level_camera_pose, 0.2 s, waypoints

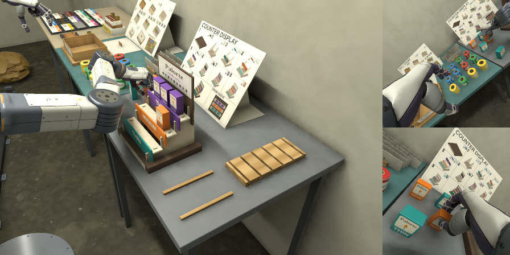R -181 601 1075, 28 95 12, 87 -31 38, 21, tips 15 29 124, 24 64 126, 7 65 125, -10 41 64, -21 39 58. L -621 391 1233, 17 98 6, -92 18 -36, 76, tips 15 -1 125, 24 -92 125, 6 -92 125, -10 -40 66, -21 -39 59. Base. Camera 664, 0 59 81, 100 0 0
R455650519528595512587469538021t500500500i500500500m500500500r500500500l500500500 L345598558517598506408518464076t500500500i500500500m500500500r500500500l500500500 B500500500

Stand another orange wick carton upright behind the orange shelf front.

R455647519528595512587469538005t501512497i499494498m500495498r500500497l501500498 Lt500500499
